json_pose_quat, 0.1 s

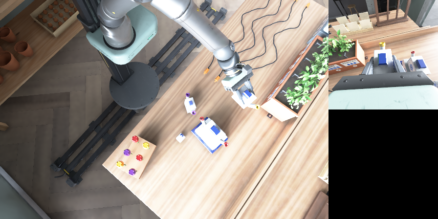R 706 78 234, 80 -16 -58, -19 -98 0, 48. Base. Camera 633 -342 1038, -18 20 -96, 77 64 -1
{"arm": {"position": [0.706, 0.078, 0.234], "rotation": [0.045, 0.884, -0.083, 0.459], "gripper": 0.048}, "base": [0.000, 0.000, 0.000]}

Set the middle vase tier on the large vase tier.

{"arm": {"position": [0.705, 0.077, 0.235], "rotation": [0.041, 0.883, -0.080, 0.461], "gripper": 0.038}, "base": [0.001, -0.048, 0.000]}
